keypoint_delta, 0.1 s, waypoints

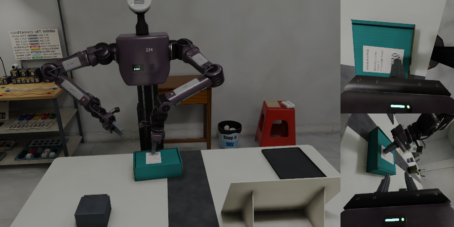R -290 664 1372, 70 31 -65, 4 -91 -41, 40. L -122 754 1317, -21 98 -2, -10 0 99, 0. Base. Camera 846, -2 38 92, 100 4 0

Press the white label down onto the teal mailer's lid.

R500501499500499500500499501 L501510499498499501498499501 B499501500
